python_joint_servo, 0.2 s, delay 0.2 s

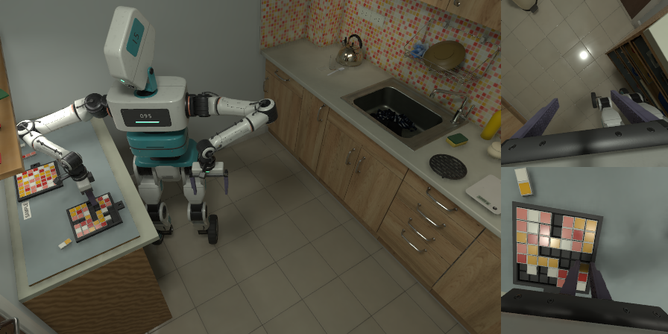R joints 59 70 -70 130 76 -89 117, 334 -280 41, 0 0 -100, -85 -53 0, 23. L joints 119 66 -123 131 95 -78 61, 340 270 106, 0 0 -100, 0 -100 0, 128. Torso joints 393. Base. Camera 1311 421 1256, -70 2 -72, 2 100 1
right.servo_j([1.024, 1.215, -1.223, 2.266, 1.323, -1.559, 2.033])
right.gripper.move(0.023)
left.servo_j([2.078, 1.145, -2.153, 2.278, 1.653, -1.354, 1.064])
left.gripper.move(0.128)
torso.move(0.393)
base.move(0.000, 0.000, 0.000)

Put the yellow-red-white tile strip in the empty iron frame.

right.servo_j([1.024, 1.216, -1.222, 2.266, 1.324, -1.559, 2.034])
right.gripper.move(0.038)
